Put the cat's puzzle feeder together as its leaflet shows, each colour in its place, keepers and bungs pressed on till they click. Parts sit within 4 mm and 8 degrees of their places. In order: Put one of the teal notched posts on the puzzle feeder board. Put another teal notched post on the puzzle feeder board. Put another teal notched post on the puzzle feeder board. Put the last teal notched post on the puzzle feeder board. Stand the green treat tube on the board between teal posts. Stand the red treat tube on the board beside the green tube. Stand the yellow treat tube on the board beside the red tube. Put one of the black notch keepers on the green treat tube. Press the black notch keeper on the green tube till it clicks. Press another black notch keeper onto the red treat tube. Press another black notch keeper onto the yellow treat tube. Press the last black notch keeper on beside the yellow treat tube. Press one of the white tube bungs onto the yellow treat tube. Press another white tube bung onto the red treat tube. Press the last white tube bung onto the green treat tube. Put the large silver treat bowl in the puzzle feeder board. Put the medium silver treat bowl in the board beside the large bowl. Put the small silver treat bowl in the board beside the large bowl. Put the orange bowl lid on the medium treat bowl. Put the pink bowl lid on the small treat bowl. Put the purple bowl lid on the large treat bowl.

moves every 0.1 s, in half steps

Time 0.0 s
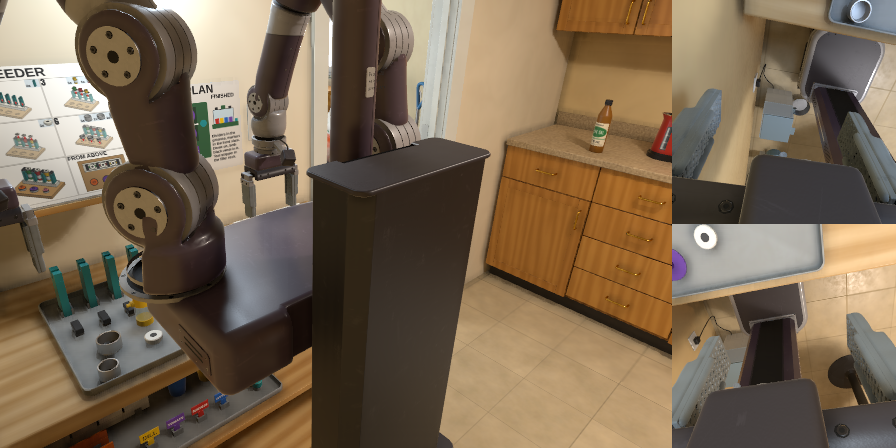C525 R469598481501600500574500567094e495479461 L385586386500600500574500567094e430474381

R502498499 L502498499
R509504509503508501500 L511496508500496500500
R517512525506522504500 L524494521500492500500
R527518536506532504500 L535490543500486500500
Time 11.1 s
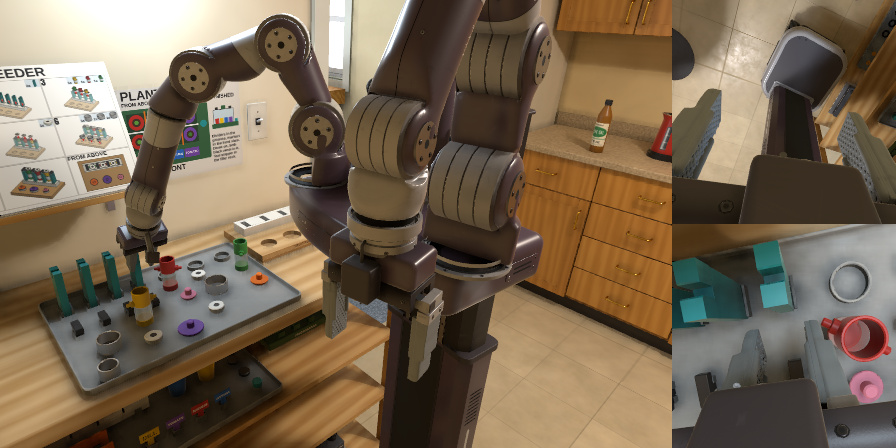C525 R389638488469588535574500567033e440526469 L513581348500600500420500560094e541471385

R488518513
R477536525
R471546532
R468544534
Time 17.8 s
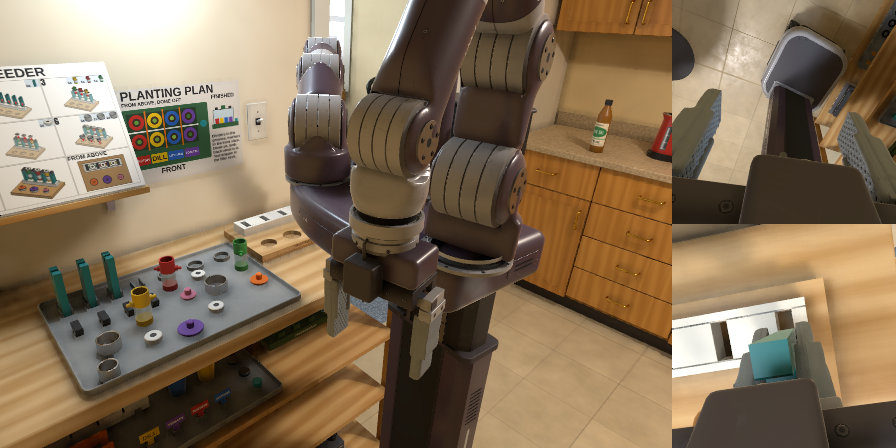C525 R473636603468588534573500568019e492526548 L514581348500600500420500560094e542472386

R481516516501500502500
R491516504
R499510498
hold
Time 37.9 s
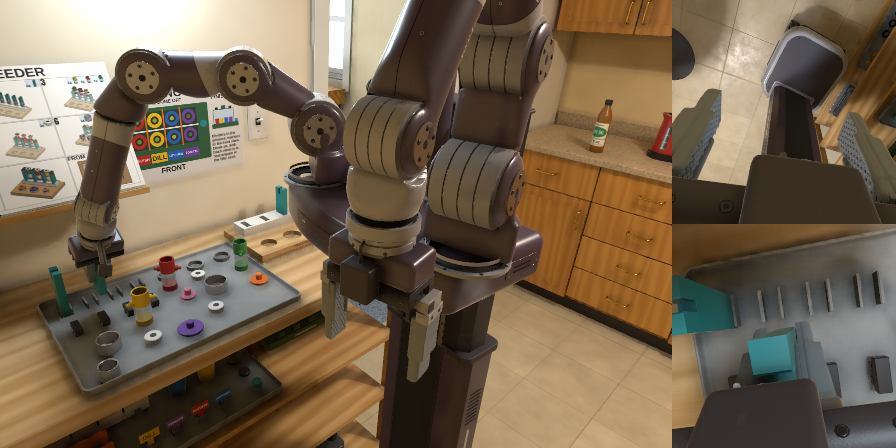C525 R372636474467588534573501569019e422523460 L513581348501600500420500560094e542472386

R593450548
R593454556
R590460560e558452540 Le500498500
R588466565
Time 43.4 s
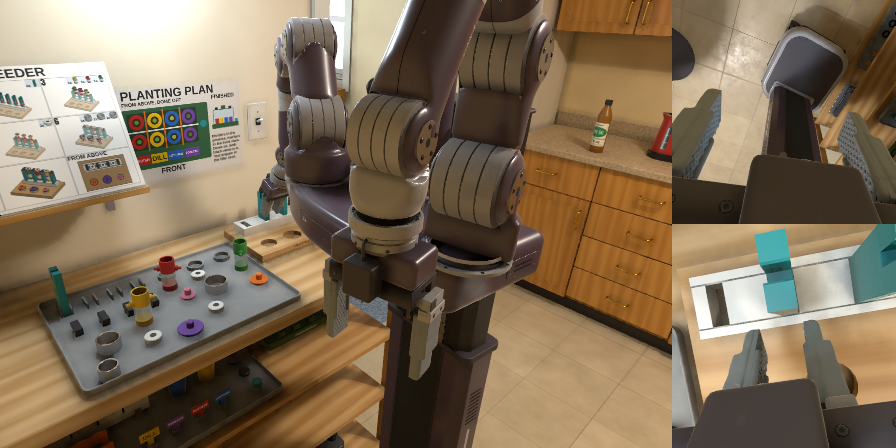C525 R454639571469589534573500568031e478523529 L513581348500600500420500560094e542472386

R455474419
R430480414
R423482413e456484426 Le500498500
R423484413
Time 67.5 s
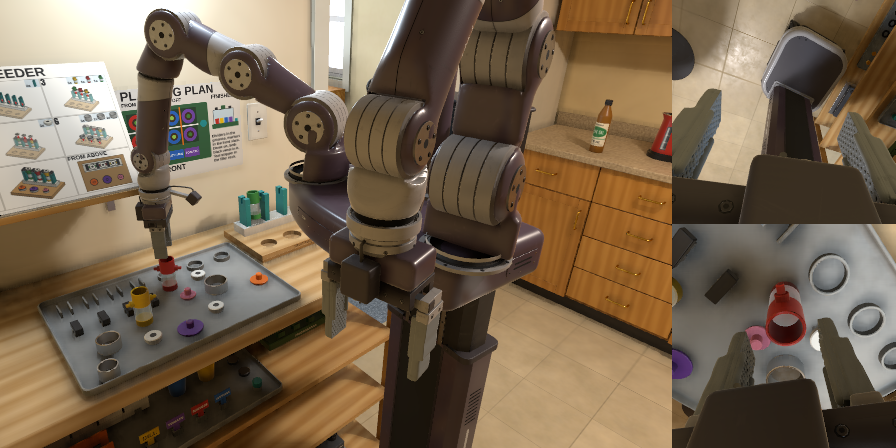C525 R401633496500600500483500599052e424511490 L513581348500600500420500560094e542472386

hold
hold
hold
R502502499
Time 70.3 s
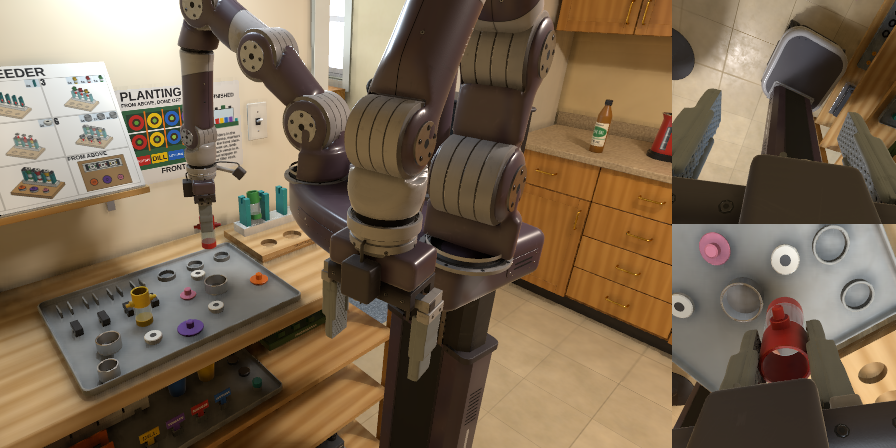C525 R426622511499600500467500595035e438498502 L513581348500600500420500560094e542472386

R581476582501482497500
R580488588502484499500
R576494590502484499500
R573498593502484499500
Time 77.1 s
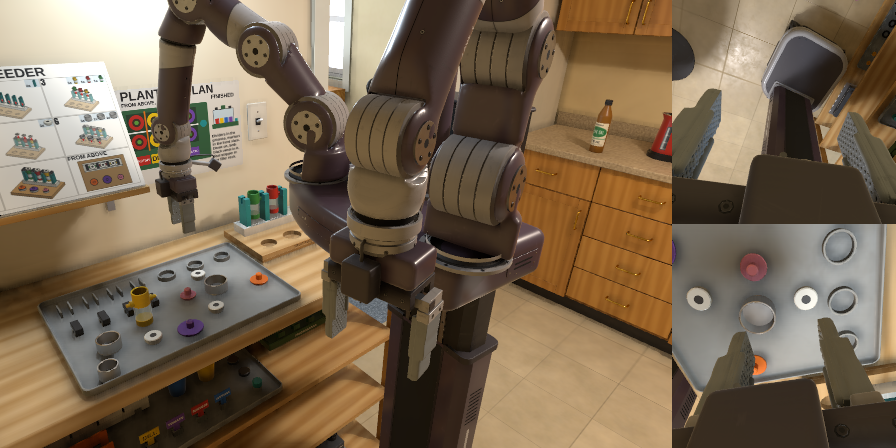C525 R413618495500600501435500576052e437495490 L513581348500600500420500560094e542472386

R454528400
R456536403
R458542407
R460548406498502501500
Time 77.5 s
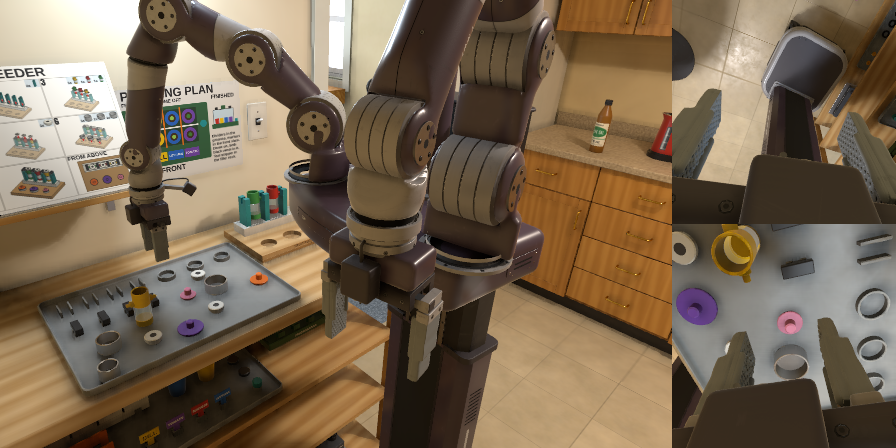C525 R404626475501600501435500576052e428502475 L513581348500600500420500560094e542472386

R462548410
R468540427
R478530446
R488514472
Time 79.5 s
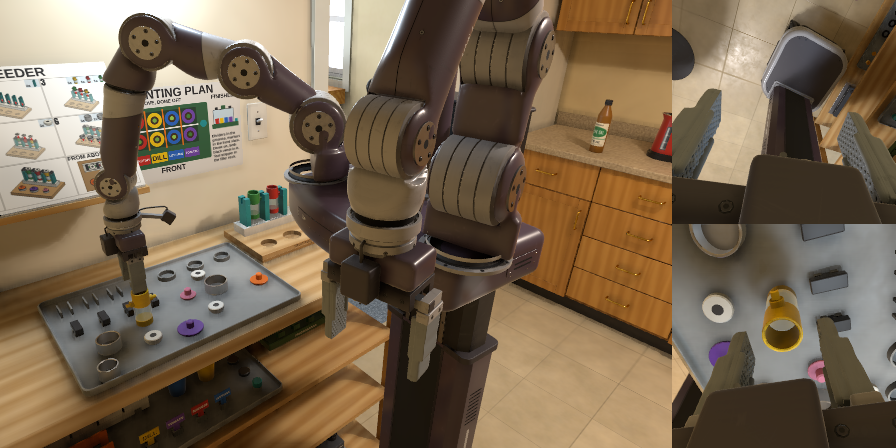C525 R397634461500600501436500577052e422512464 L513581348500600500420500560094e542472386

hold
hold
hold
hold
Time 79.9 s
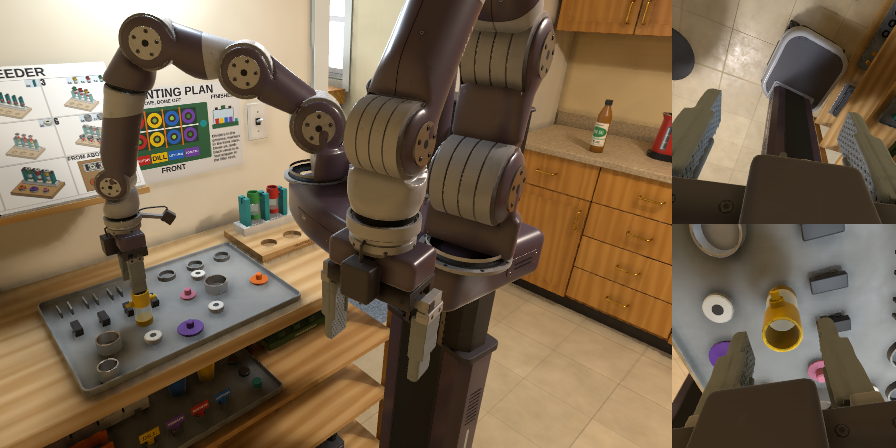C525 R397634461500600501436500577052e422512464 L513581348500600500420500560094e542472386

hold
hold
hold
hold
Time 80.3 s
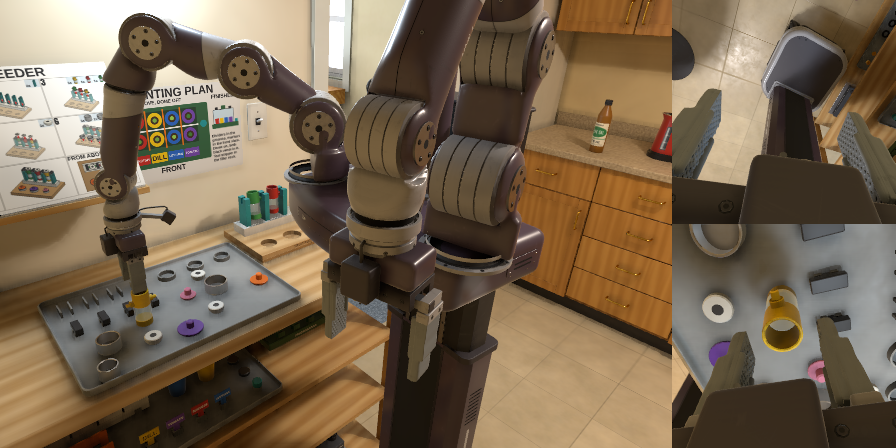C525 R397634461500600501436500577052e422512464 L513581348500600500420500560094e542472386

R507514501499496503500
R513528498499492503500
R511534499
R506534499500498500500
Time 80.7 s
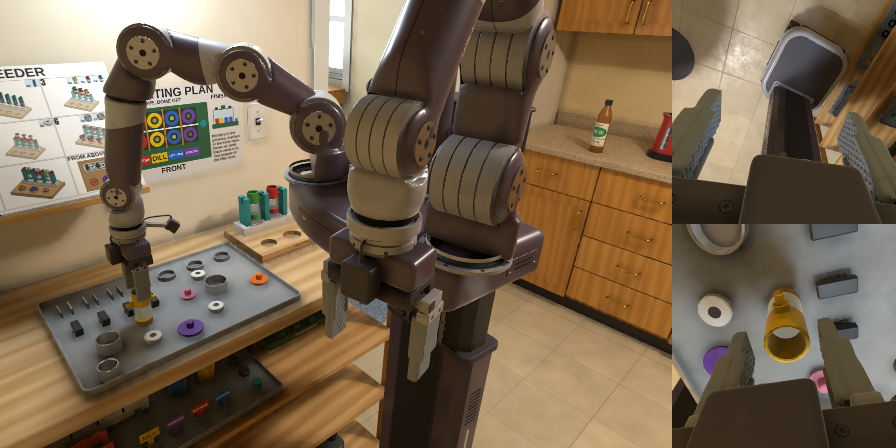C525 R399639461500600500433500574052e421516463 L513581348500600500420500560094e542472386

R503534501
R503530501
R503518501
R502506499
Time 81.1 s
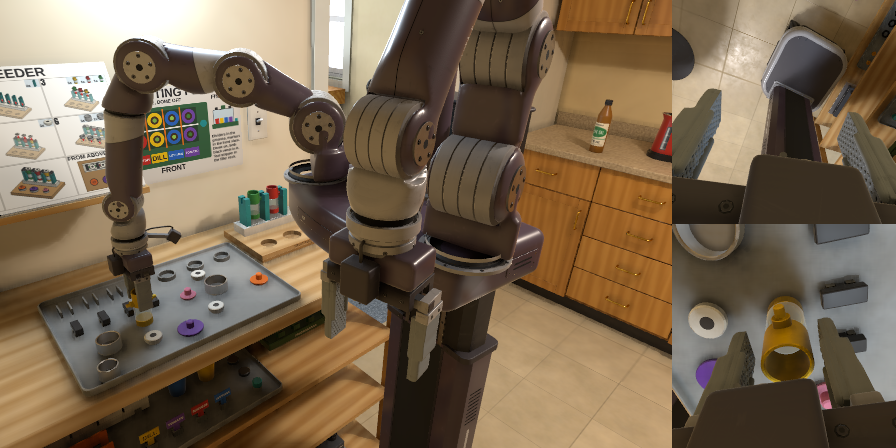C525 R399646461500600500433500574052e419522463 L513581348500600500420500560094e542472386

R503500501
hold
R503498501500500500460
R502498499500500500460
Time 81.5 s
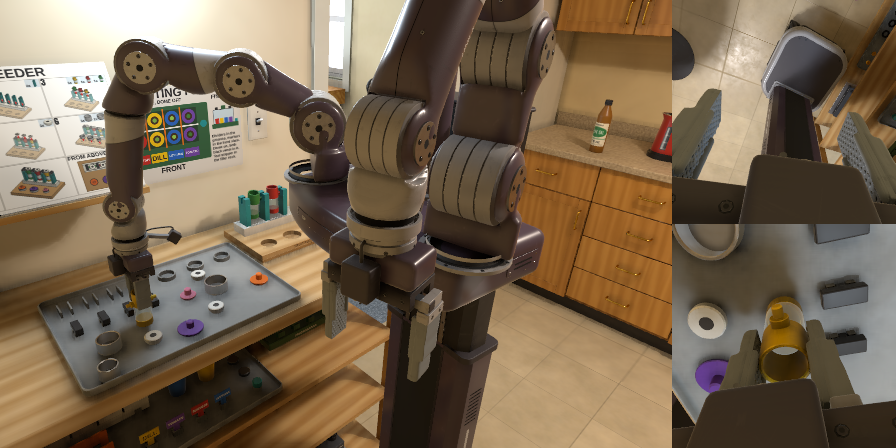C525 R399646461500600500433500574035e419522463 L513581348500600500420500560094e542472386

R502498499500500500465
hold
R503496501
R505478502
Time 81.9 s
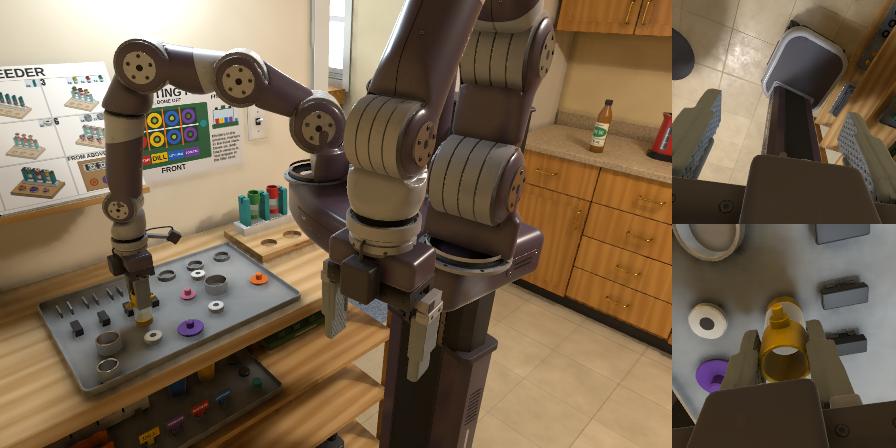C525 R399646461500600500433500574035e419522463 L513581348500600500420500560094e542472386

R510460506
R529450523
R555448542
R570444555
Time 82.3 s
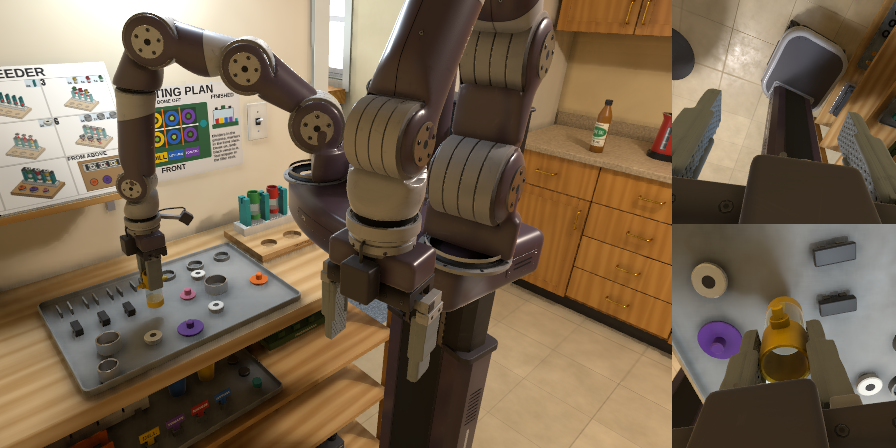C525 R406635467499600500433499574035e423512467 L513581348500600500420500560094e542472386

R575444561e528438547 Le500502500
R577446564
R575450565
R577456573e551456562
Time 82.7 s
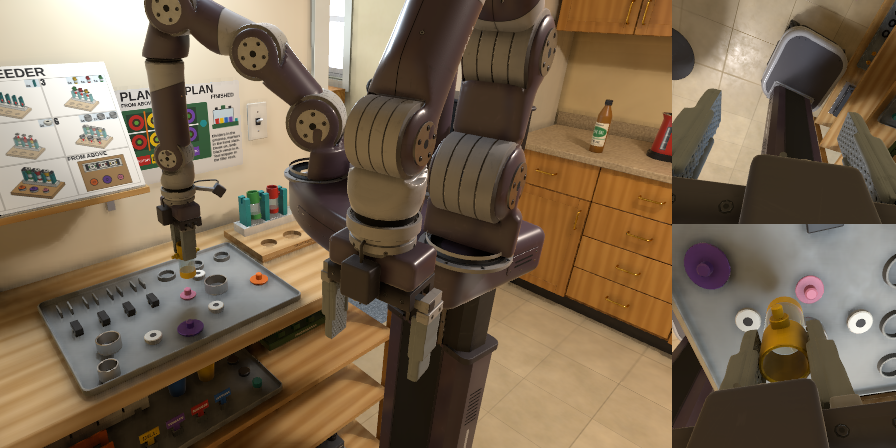C525 R422625481499600500433499574035e430499478 L513581348500600500420500560094e542472386

R573464580e563466569 Le499496498
R569474589e571478572 Le497492495
R563482594e573486571 Le496492496
R559488596e572494569 Le499496498
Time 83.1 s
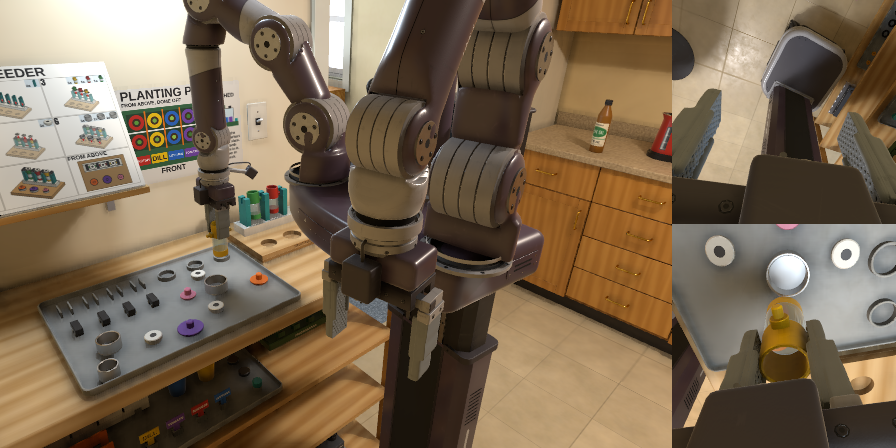C525 R436621499499600500433499574035e442494493 L513581348500600500420500560094e541471385

R557492597
R556494599500500500500
R556496599
R555494602 Le504506504
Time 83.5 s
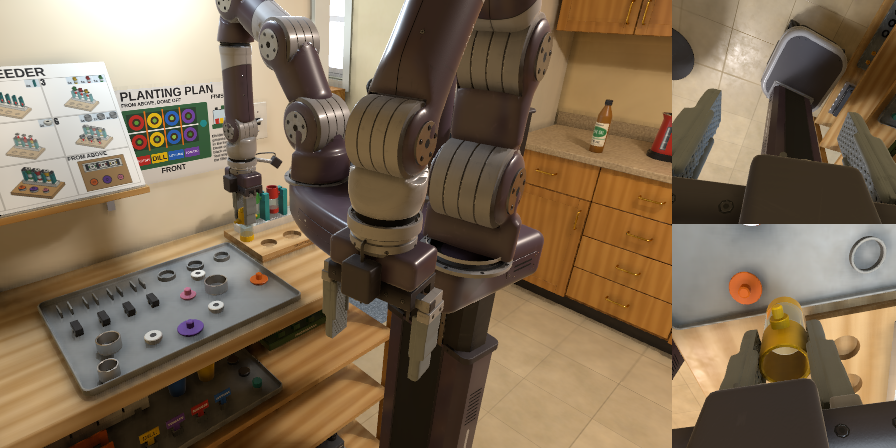C525 R447621516500600500433500574035e453494510 L513581348500600500420500560094e541471385

R557494601
R558494603
R560498598
R563498596
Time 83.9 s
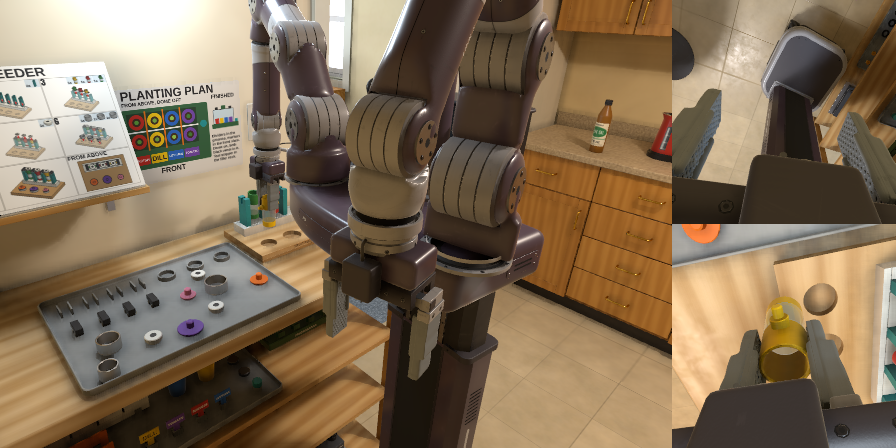C525 R460620540499600499433500574035e466495523 L513581348500600500420500560094e542472386

R563500596
R562500597
R561500599
R555500598
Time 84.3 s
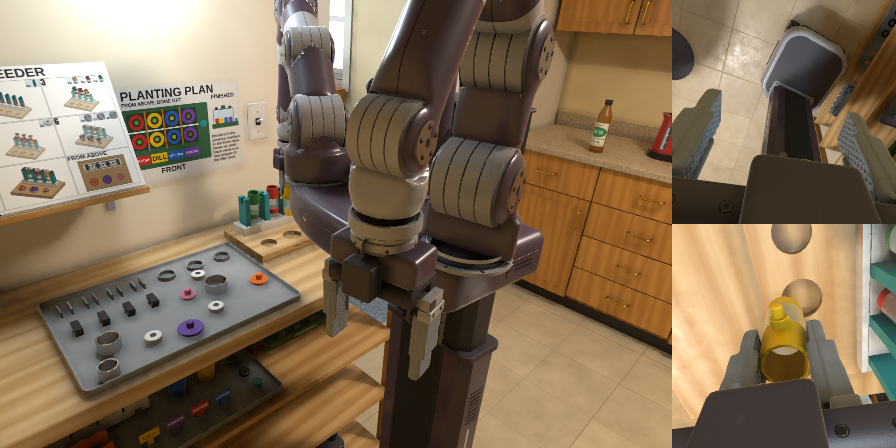C525 R472620560499600499433500574035e478499532 L513581348500600500420500560094e542472386

R550498600
R529498604
R506500606
R478504605
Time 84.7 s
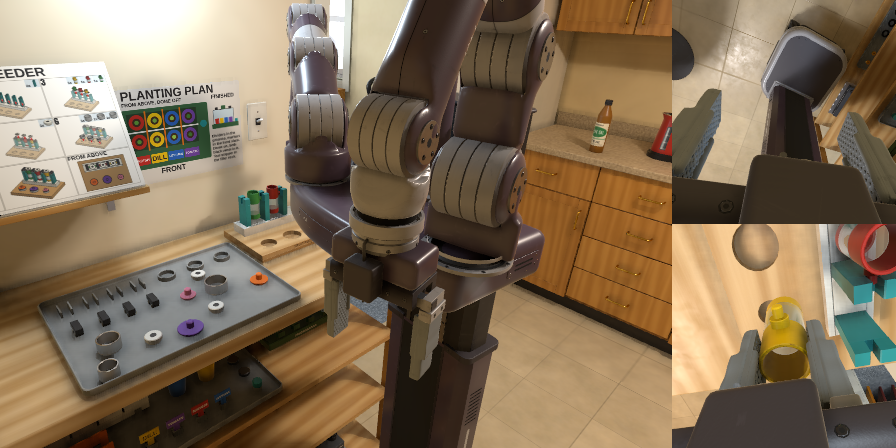C525 R477620579499600499433500574035e484507539 L514581348500600500420500560094e542472386

R459508597
R452512573
R458512550503498501500
R476506523
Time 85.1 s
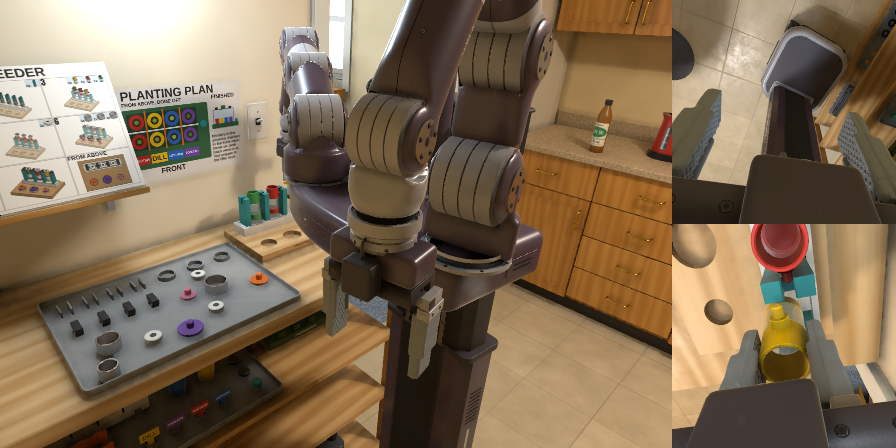C525 R468623596500600499432500574035e479519545 L513581348500600500420500560094e542472386

R492500506
hold
hold
hold
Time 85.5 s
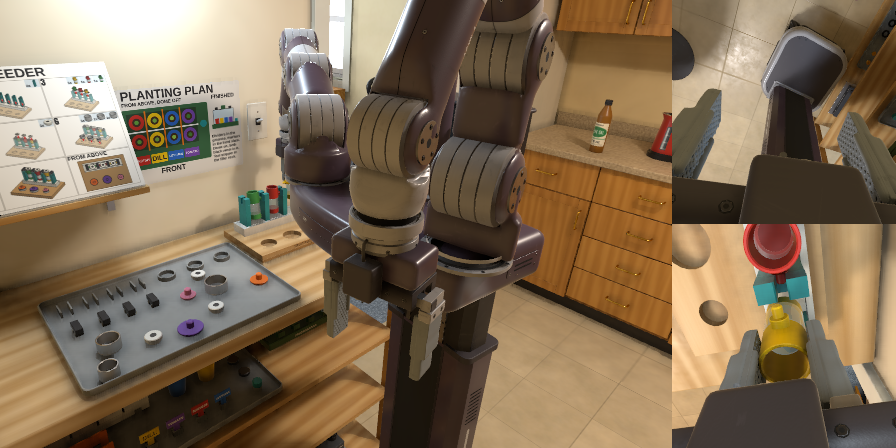C525 R468623596499600500432500574035e479520545 L513581348500600500420500560094e542472386

hold
hold
R498498496
R498498496
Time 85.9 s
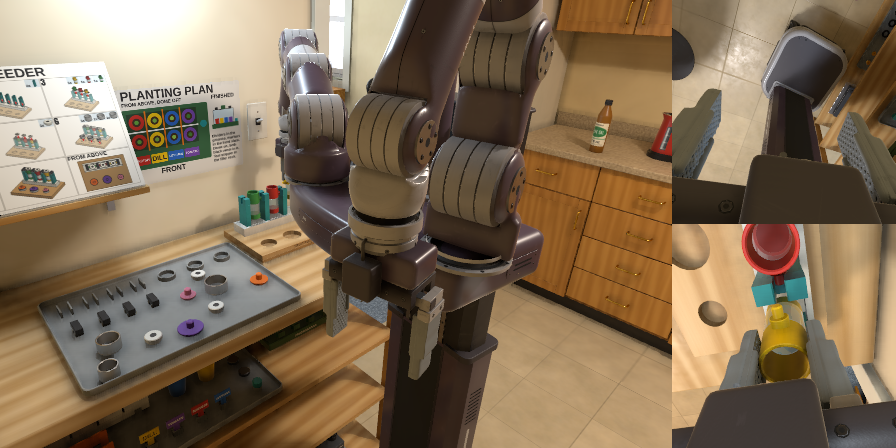C525 R468623597499600500432500574035e479521545 L513581348500600500420500560094e542472386

hold
hold
hold
R497510499501500497500
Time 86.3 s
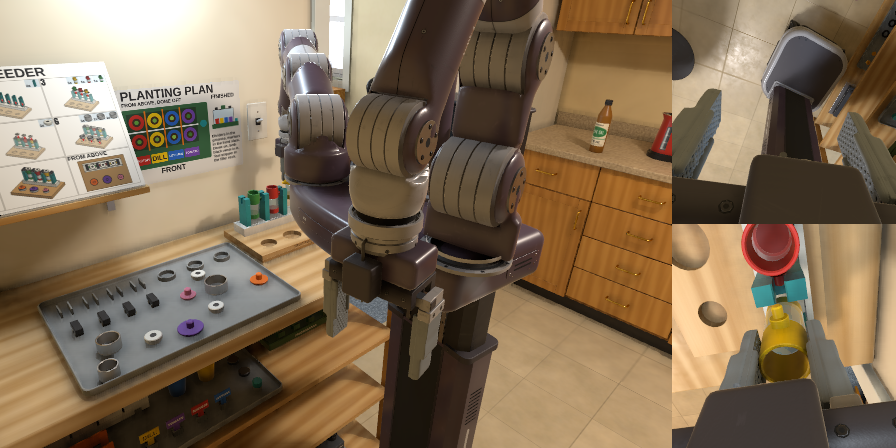C525 R467624597499600500432500574035e478521545 L513581348500600500420500560094e542472386

R494522501500502496500
R496526500500502496500
R497520499
R499510498
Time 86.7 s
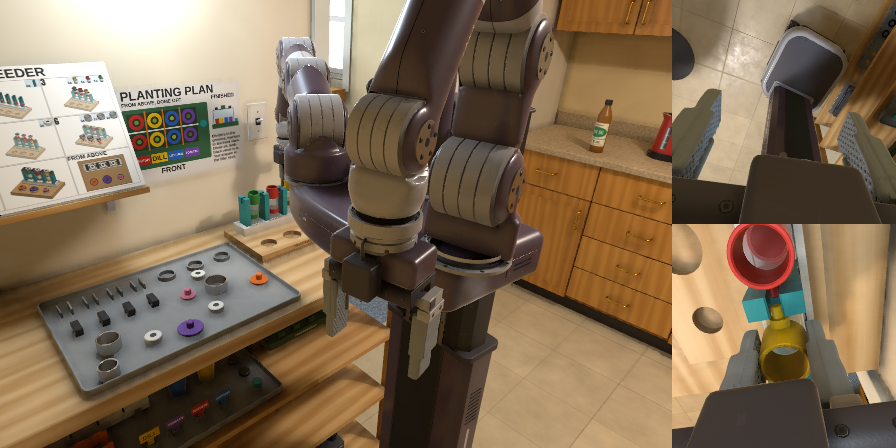C525 R467629597502600499433502574035e477525546 L513581348500600500420500560094e542472386

R501502497
hold
hold
hold
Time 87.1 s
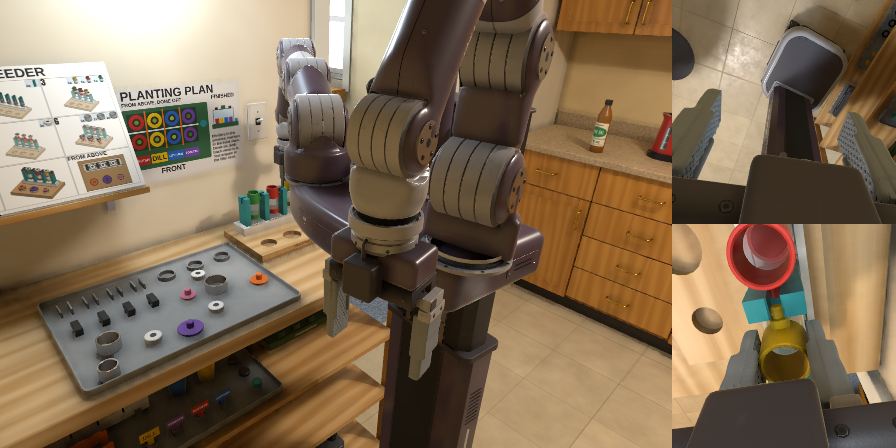C525 R467629597502600500433501574035e477526546 L513581348500600500420500560094e542472386

hold
hold
R501496497
hold
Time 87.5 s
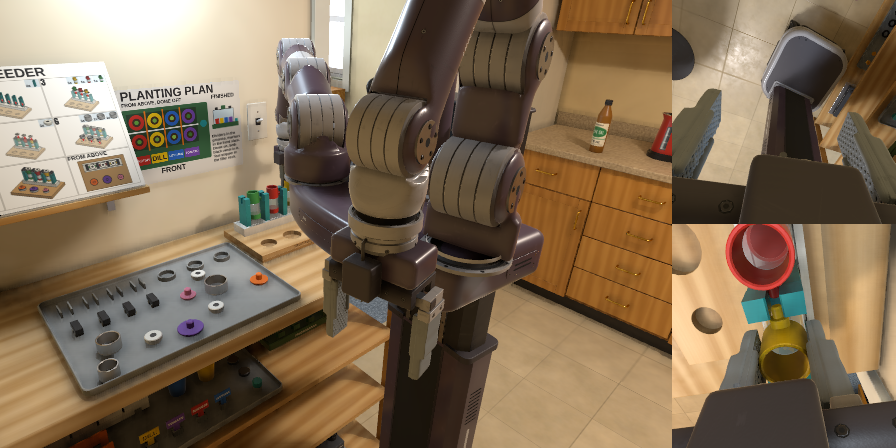C525 R467629597502600500433501574035e477526546 L513581348500600500420500560094e542472386

hold
hold
R499504498
R498510496
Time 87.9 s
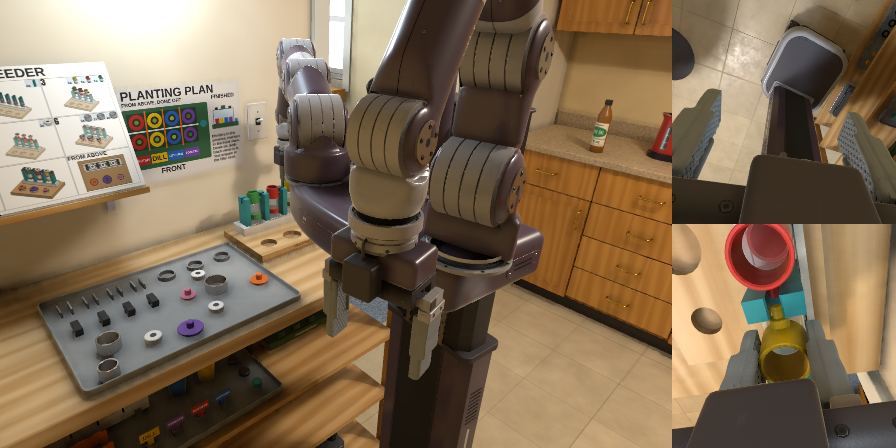C525 R467630597502600500433502574035e477526546 L513581348500600500420500560094e542472386

R500510496
R501504497500500500514
R501500497500500500513
hold
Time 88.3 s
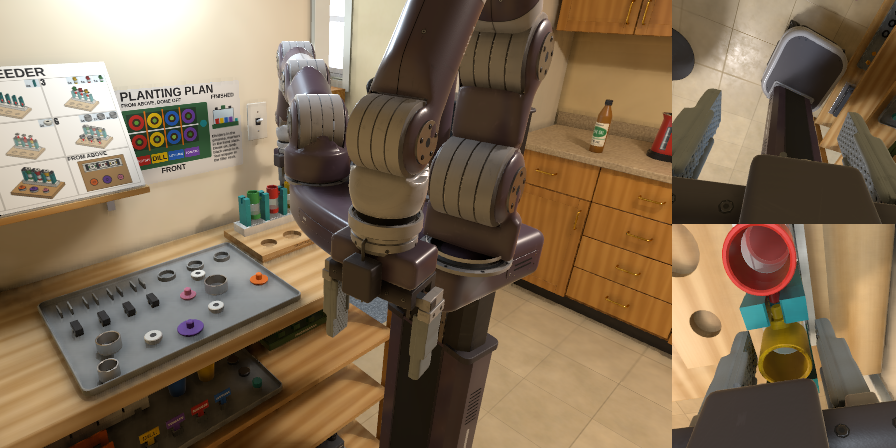C525 R467631597502600499433502574048e477527547 L513581348500600500420500560094e542472386

hold
R499494498
R499474498
R499454494
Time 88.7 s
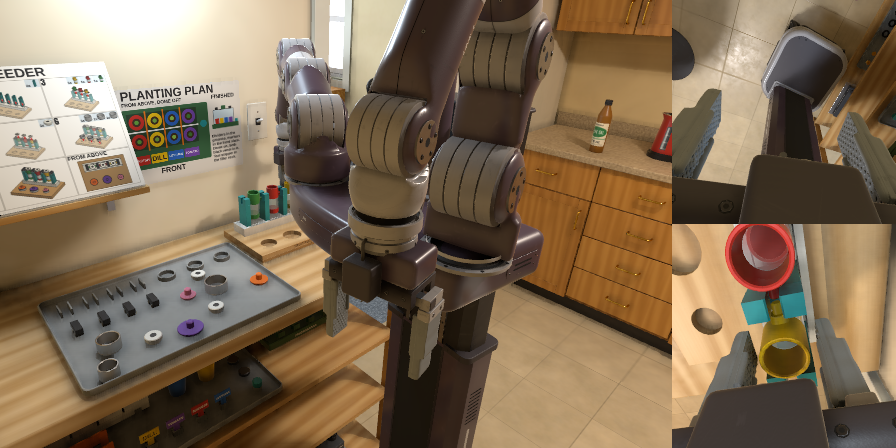C525 R467628597502600500433501574048e477526546 L513581348500600500420500560094e542472386

R496448475
R489454452
R481466422
R477476400
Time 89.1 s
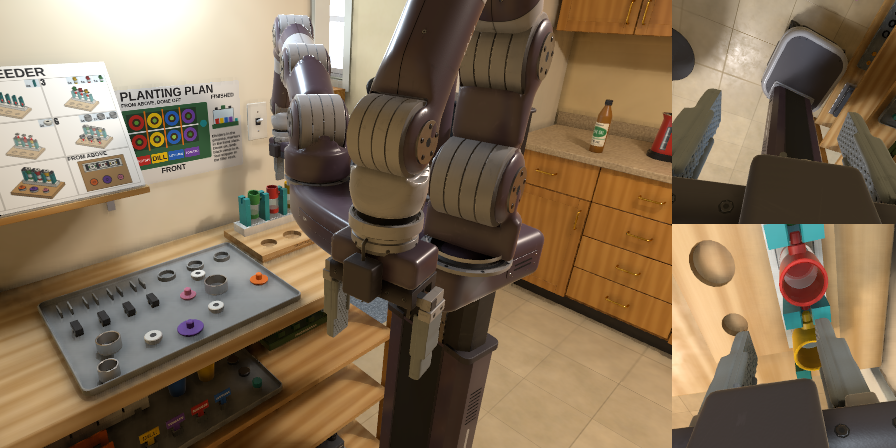C525 R465620588502600500433501574048e476513541 L514581348500600500420500560094e542472386

R472482391
R471484389498500501507
R470486390
R464486393
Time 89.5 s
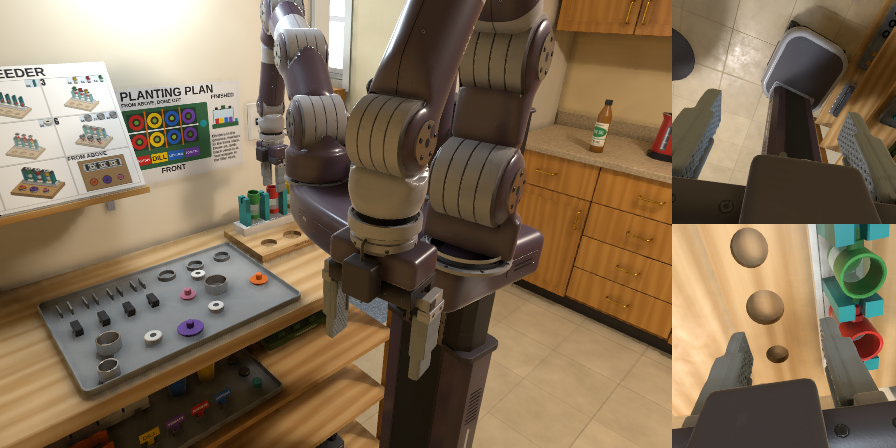C525 R458617563501600501433500574055e471501531 L513581348500600500420500560094e542472386

R458490394
R454494394
R447496394
R445498398498500501500
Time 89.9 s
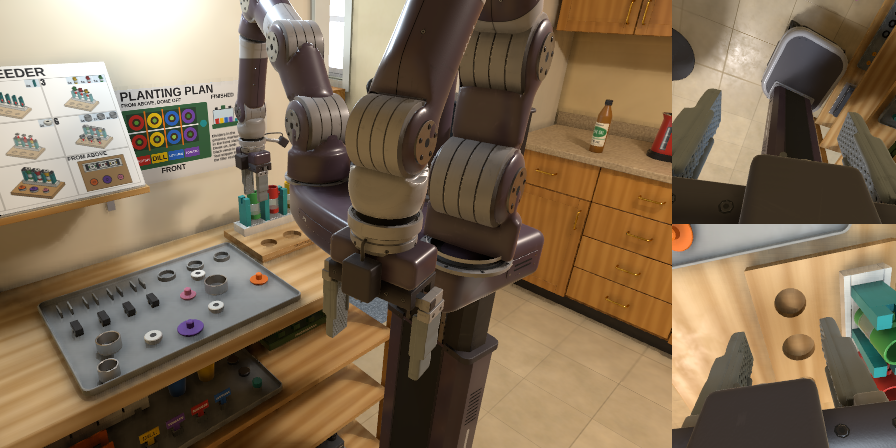C525 R448616542502600501433501574055e463494520 L513581348500600500420500560094e542472386

R444500401
R443500399
R442500402
R444500401
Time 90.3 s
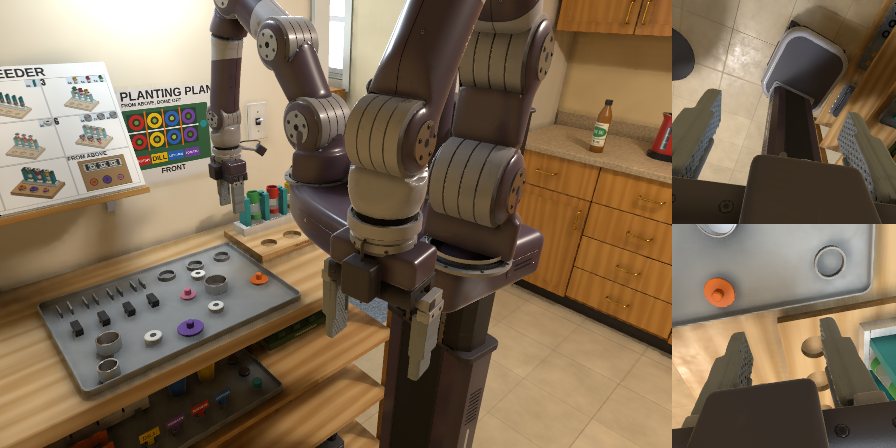C525 R436616521502600501433501574055e452492508 L513581348500600500420500560094e542472386

R442504402
R440510402
R437522406
R437534415497500504500
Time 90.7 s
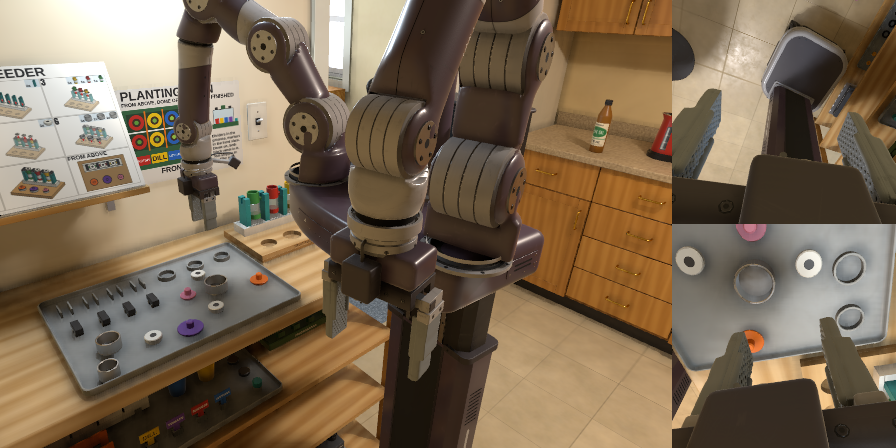C525 R423619502502600501433500574055e442494495 L513581348500600500420500560094e542472386

R436552425
R436564434
R437574442
R438578448
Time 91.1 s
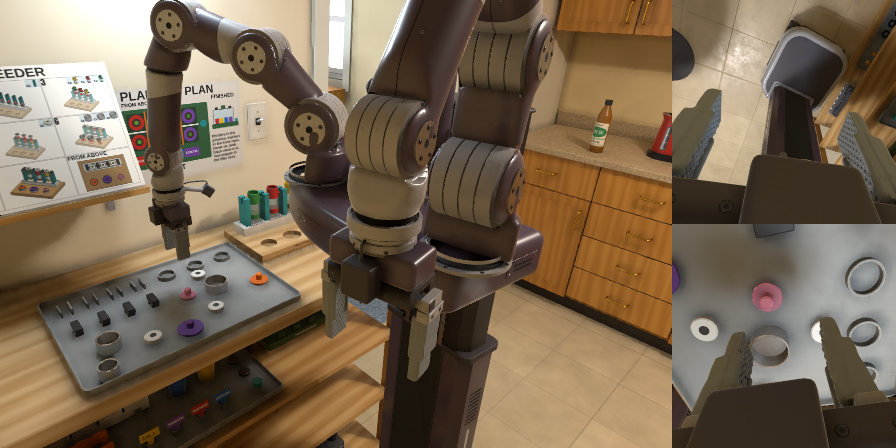C525 R411631490501600501433500574055e429506486 L513581348500600500420500560094e542472386

R439580450
R442576451
R453564459
R465546470
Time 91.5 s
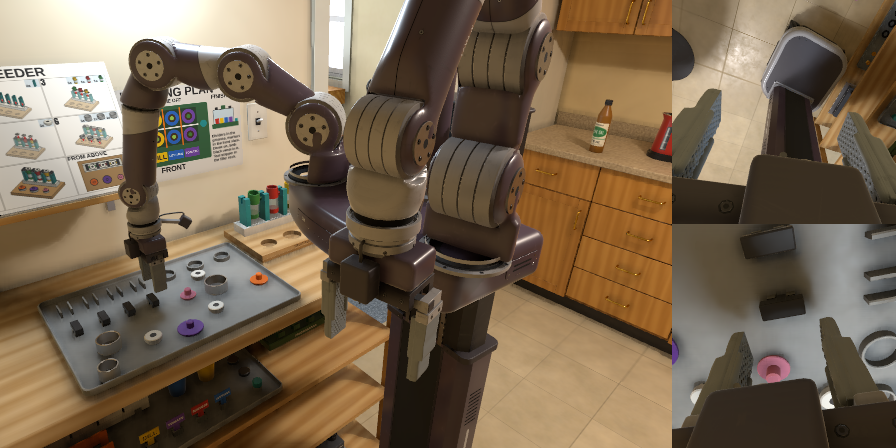C525 R398648480501600501433500574055e420523478 L513581348500600500420500560094e542472386

R483524484
hold
hold
R502498499
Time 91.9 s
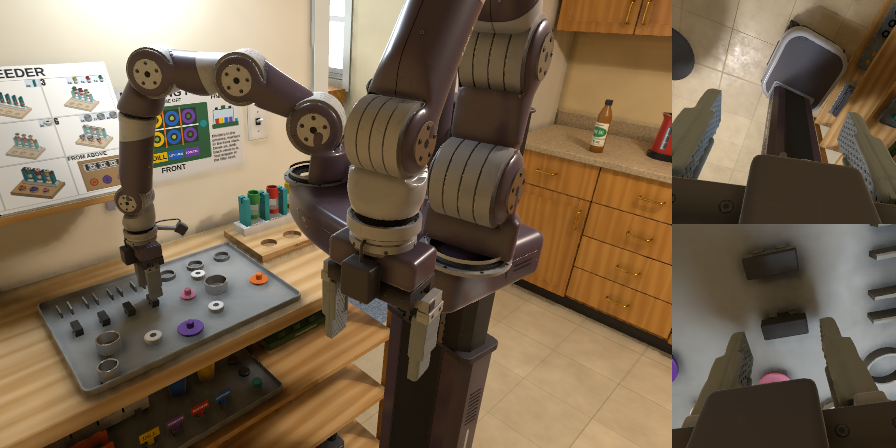C525 R397650478501600500433500574055e419526477 L513581348500600500420500560094e542472386

hold
hold
R503498501
R504498503
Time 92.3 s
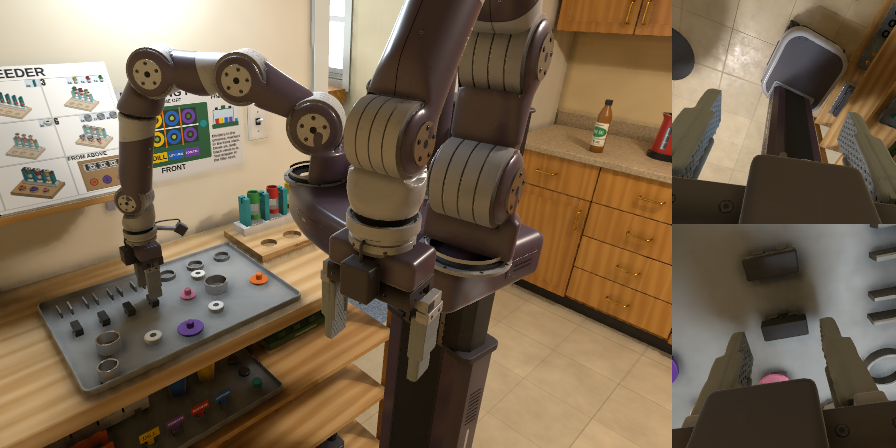C525 R397650478500600500433500574055e418526477 L513581348500600500420500560094e542472386

hold
hold
hold
hold
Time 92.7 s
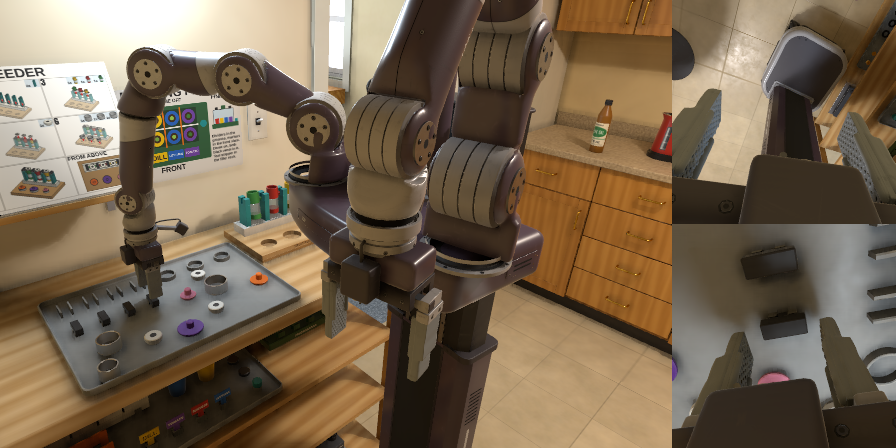C525 R397650479500600500433500574055e419526477 L513581348500600500420500560094e542472386

R502502499
R503516496
R503530496
R504536498
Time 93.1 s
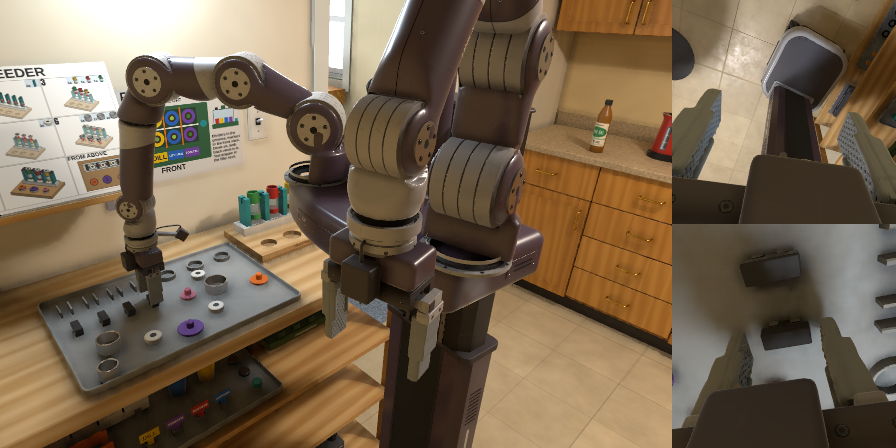C525 R397653478501600500433500574055e418530477 L513581348500600500420500560094e542472386

R504530498
R502520499
R502508499
hold
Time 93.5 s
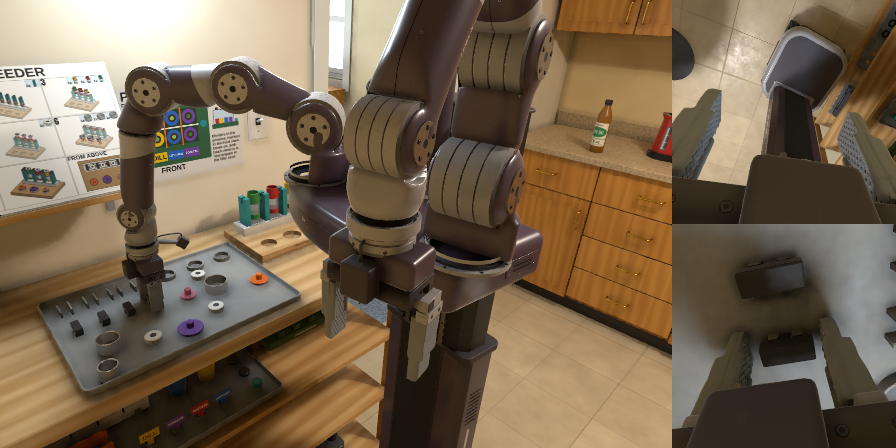C525 R397658478501600500433500574055e417534477 L513581348500600500420500560094e542472386

hold
R503498501499500503460
R503498501501500502460
R504498500500500500461
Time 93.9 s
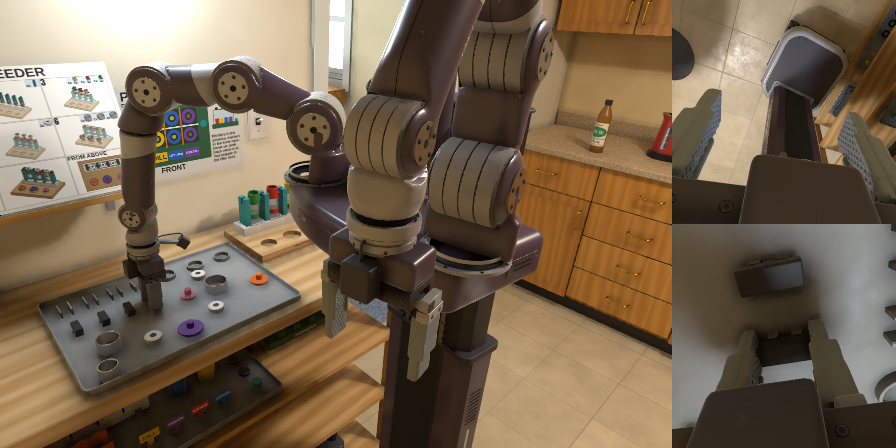C525 R397658478500600501433499574039e417534477 L513581348500600500420500560094e542472386

hold
R503496501
R505480506
R511464517
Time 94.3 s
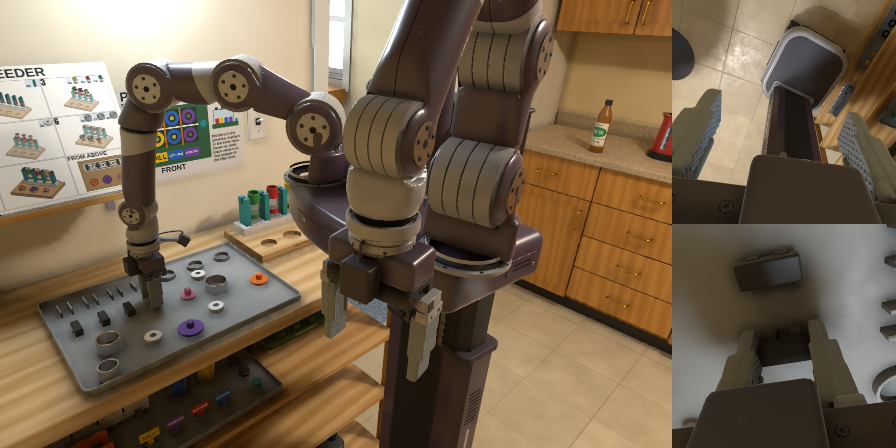C525 R397657479500600500433500574039e417533477 L513581348500600500420500560094e542472386

R523458547
R536460576
R543460595
R546460600
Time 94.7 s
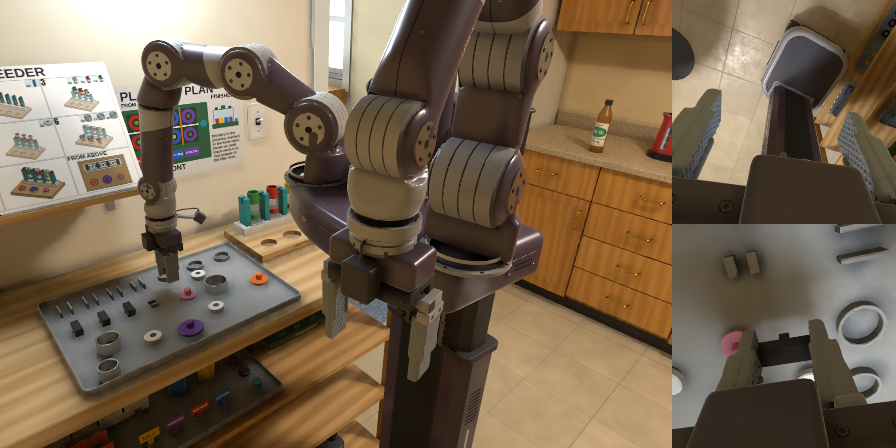C525 R403649492499600499433500574039e422524489 L513581348500600500420500560094e542472386

R546460600
R546460600
R546460600
R546458600e544466570 Le500502500
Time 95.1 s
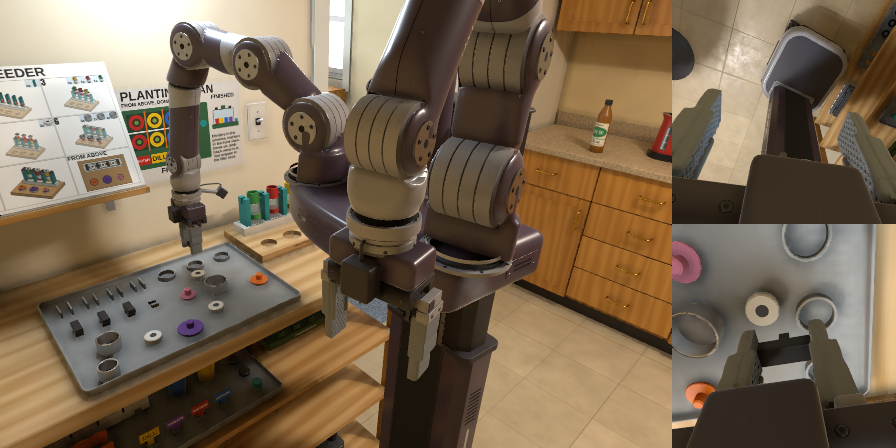C525 R413640516499600499433500574039e431516504 L513581348500600500420500560094e542472386

R546460600
R546460600
R546460600
R545458598
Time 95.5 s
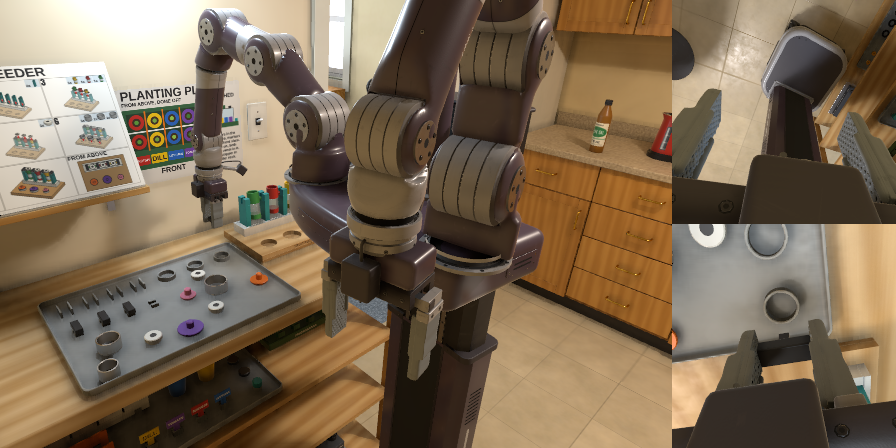C525 R422631537499600499433500574038e441510517 L513581348500600500420500560094e542472386

R546460598
R546460600504498498500
R546460600
R541460596
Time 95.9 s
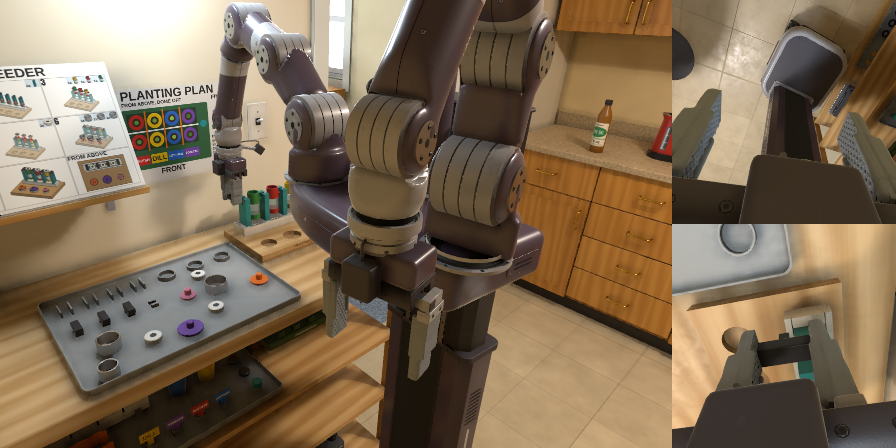C525 R430624555499600500432500574038e452507526 L513581348500600500420500560094e542472386

R535468579
R527476558
R515486530
hold
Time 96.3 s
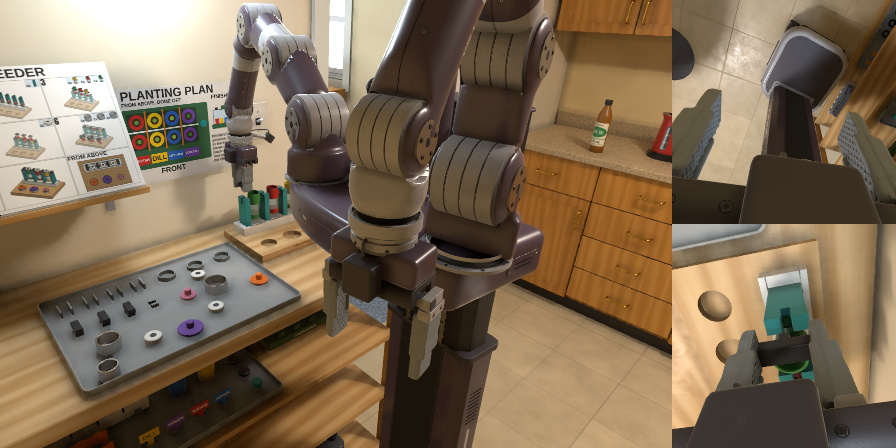C525 R436619568500600500432500574038e458507530 L513581348500600500420500560094e542472386

hold
R499498498
hold
hold
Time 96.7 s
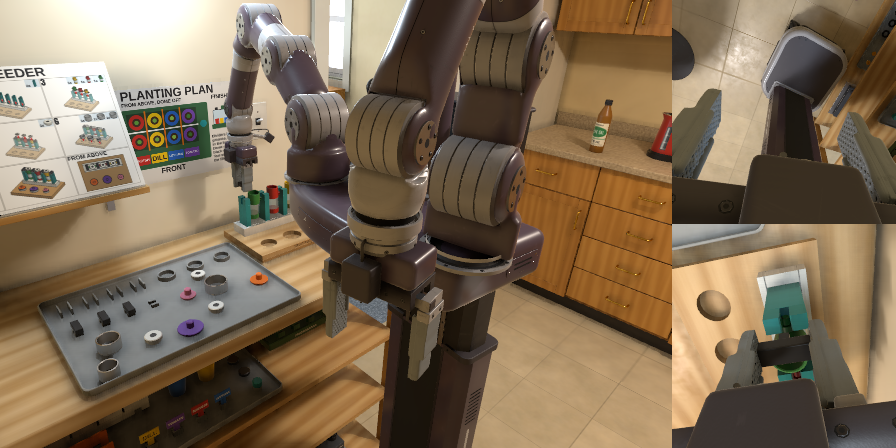C525 R436619568500600500432500574038e458508530 L513581348500600500420500560094e542472386

R502508499498500501500
R500522500
R500528500498502501500
R499526498
